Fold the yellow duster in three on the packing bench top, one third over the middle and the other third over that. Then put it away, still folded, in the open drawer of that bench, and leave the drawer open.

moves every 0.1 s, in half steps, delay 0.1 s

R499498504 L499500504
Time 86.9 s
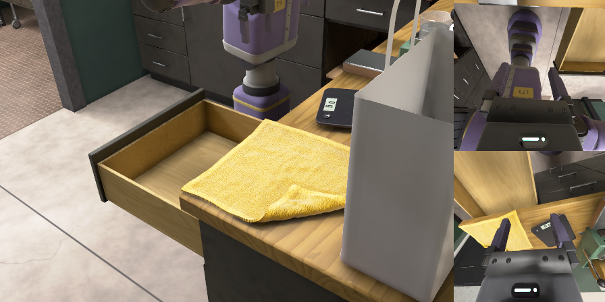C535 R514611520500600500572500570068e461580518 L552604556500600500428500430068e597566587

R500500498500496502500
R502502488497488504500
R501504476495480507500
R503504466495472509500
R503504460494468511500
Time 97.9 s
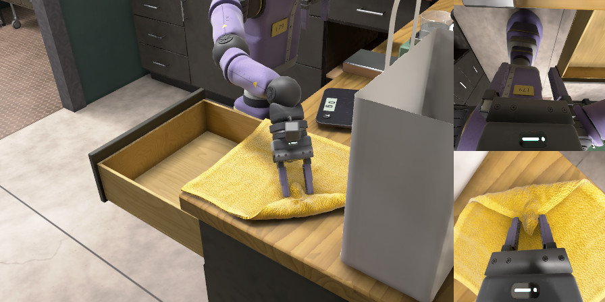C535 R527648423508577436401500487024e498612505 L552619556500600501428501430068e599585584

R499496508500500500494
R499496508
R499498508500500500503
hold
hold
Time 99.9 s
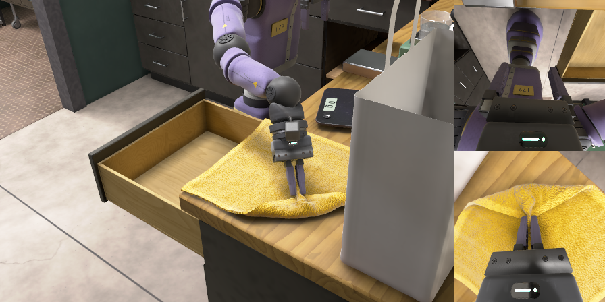C535 R527648423508577437401500488005e498612505 L552619556500600501428501430068e599585584

hold
hold
R500466528499506494500
R506436547500512488500
R518426545502514484500
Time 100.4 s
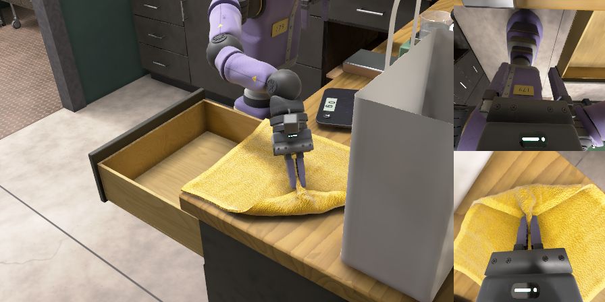C535 R527642427508576436400504492005e491611505 L552619556500600501428501430068e599585584

R535430537505516480500
R548446549503520480500
R556464566503522480500
R570476568503524478500
R579484557505524478500
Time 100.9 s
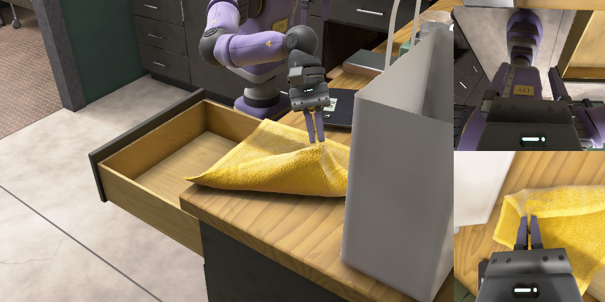C535 R541629441510576436403523512004e493608505 L552619556500600501428501430068e599585584

R560484520505524480500
R527484481503524480500
R495504463503524478500
R475530458501524478500
R469550464499524480500
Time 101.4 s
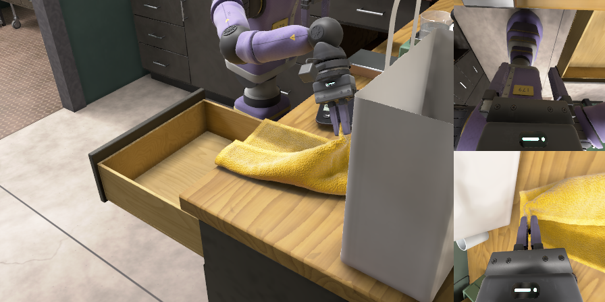C535 R547630437511577437415540534004e502608504 L552619556500600501428501430068e599585584

R475562473497524479500
R501556478494516483500
R527542481492506487500
R543524481489498490500
R547512484487494494500
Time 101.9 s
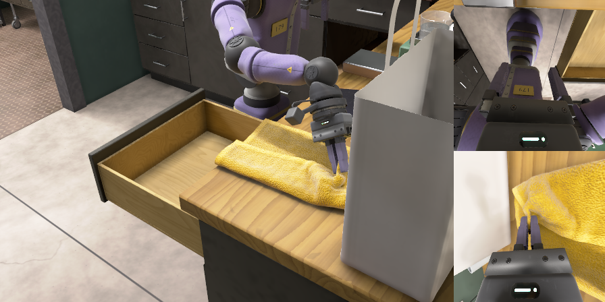C535 R550644429514572432426553541004e508613506 L552619556500600500428500430068e599585584

R527502494488494498500
R508498503
hold
hold
hold
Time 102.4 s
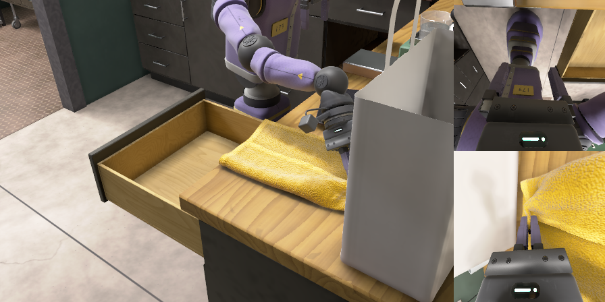C535 R554644427516568429425556536004e512614506 L552619556500600501428501430068e599585584

hold
R497494508500500498511
R497492508500500498528
R499492510
R501492510500500500515
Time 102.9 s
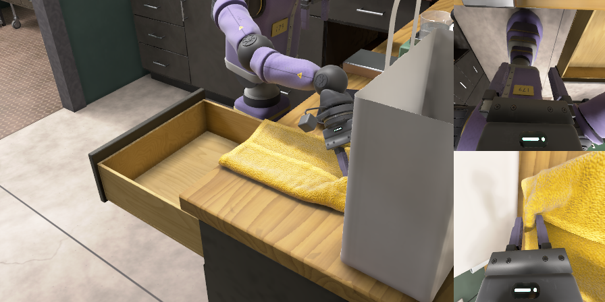C535 R554643427517568429426556536032e511613506 L552619556500600501428501430068e599585584

R501488510
R498482512
R493468519502504498500
R486456530509508495500
R476460541513514492500
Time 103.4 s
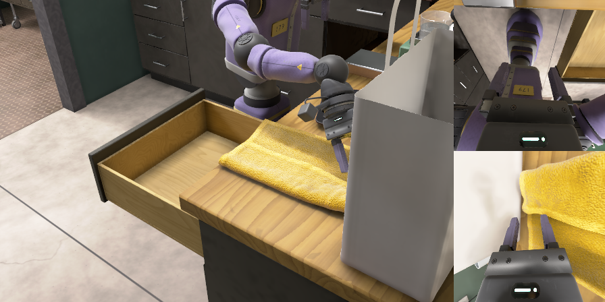C535 R553637430516570430428556540037e508612505 L552619556500600501428501430068e599585584

R471470549517518490500
R469484554522522487500e468494496
R466496556524524487500e466494497
R464502556524522487500
R466502558524522485500
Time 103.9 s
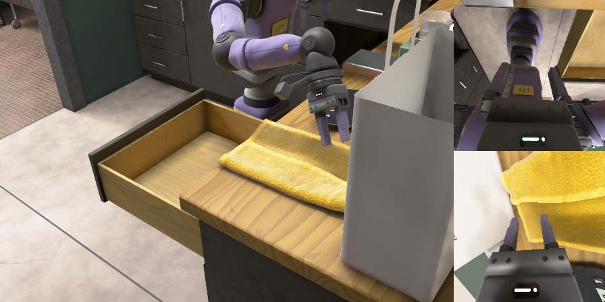C535 R544633444512581442445554564037e496611504 L552619556500600501428500430068e599585584

R466500558526524487500
R466500556526524487500
R466502556524524487500
R466500556524524487500
R466500556526522485500
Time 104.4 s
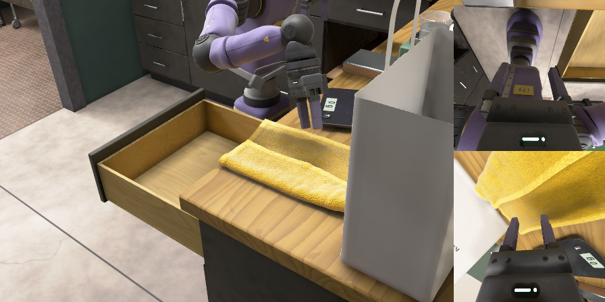C535 R535634458512590459468543584037e485611506 L552619556500600501428500430068e599585584

R466500558526522485500
R468498558524524487500
R468498556524524487500
R468500556526524485500
R468500556526522485500
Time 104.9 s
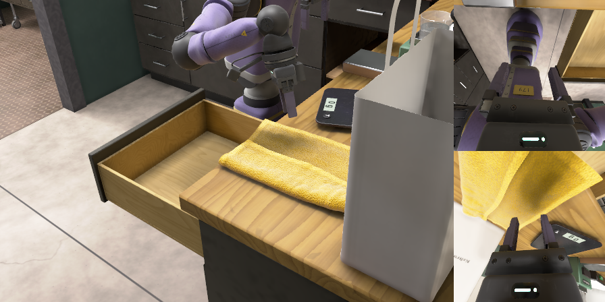C535 R526634473517596477493525597037e473610510 L552619556500600501428500430068e599585584

R471506553524522487500
R475514549522520489500
R482528542520518488500
R487540535517516490500
R490540527515514492500
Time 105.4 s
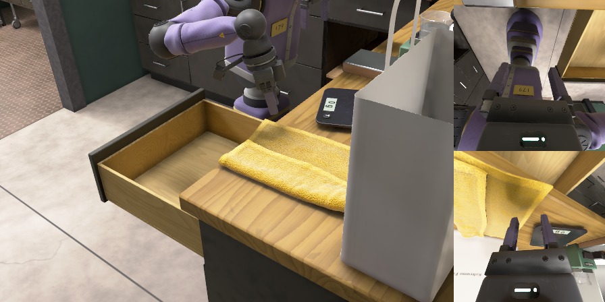C535 R520640485525597491512506599037e461605517 L552619556500600501428500430068e599585584

R493534521511512493500
R496518514506506497500
R497504506
hold
R499498504
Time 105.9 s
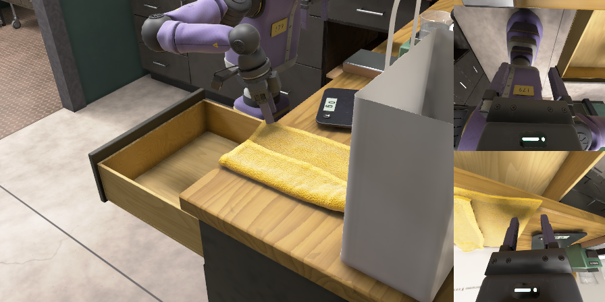C535 R519645487527596495518500598037e458603519 L552619556500600501428500430068e599585584

R500500502500500498500
R503510496499498494500
R503520492497498490500
R501520494
R500514500
